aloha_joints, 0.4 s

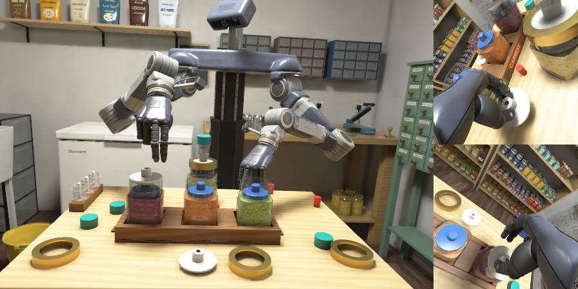R joints 42 69 -58 92 45 -89 32, 582 -220 1022, 0 0 -100, 100 0 0, 43, tips 14 18 124, 24 75 125, 7 76 125, -10 40 66, -22 40 59. L joints 38 51 -81 107 43 -72 17, 453 24 890, 0 0 -100, -73 68 0, 16, tips 15 -31 124, 24 -62 126, 6 -62 125, -10 -41 57, -22 -41 52. Torso joints 570. Base. Camera 1277 -132 1187, -98 6 -19, 5 100 5
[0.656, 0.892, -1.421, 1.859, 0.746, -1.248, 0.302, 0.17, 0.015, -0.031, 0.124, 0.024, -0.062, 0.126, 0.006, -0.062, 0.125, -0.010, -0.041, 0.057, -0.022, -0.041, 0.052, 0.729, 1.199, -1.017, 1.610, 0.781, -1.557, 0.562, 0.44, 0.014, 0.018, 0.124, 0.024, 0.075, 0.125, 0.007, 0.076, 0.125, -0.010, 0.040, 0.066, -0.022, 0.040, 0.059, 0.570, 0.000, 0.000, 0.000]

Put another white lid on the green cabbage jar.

[0.503, 1.109, -1.193, 1.831, 0.885, -1.439, 0.444, 0.02, 0.016, -0.045, 0.120, 0.022, -0.053, 0.123, 0.006, -0.056, 0.123, -0.010, -0.043, 0.056, -0.021, -0.041, 0.051, 0.728, 1.201, -1.015, 1.609, 0.782, -1.558, 0.562, 0.45, 0.015, 0.018, 0.124, 0.024, 0.075, 0.125, 0.007, 0.076, 0.125, -0.010, 0.040, 0.066, -0.021, 0.040, 0.059, 0.569, 0.000, 0.000, 0.000]
